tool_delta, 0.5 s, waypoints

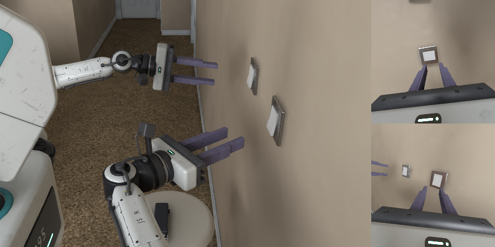R 95 403 666, 81 0 59, 59 0 -81, 40. L 77 387 1006, 99 14 2, -14 99 0, 40. Camera 1555, 0 48 88, 100 0 0

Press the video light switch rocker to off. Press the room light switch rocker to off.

done
